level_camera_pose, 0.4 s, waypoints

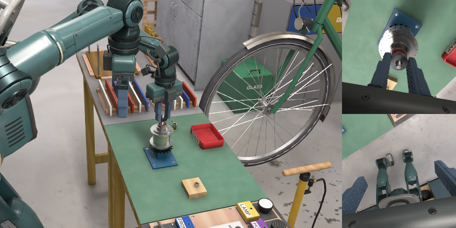R -76 488 859, 0 100 0, 5 0 -100, 110. L 23 734 1194, 1 100 0, 82 0 57, 26. Base. Camera 904, 3 52 85, 100 -7 0
R481622465500600500505500400110 L506683548501600500582500557026 B500500500

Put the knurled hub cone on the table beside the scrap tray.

L510675552501600500588500547017
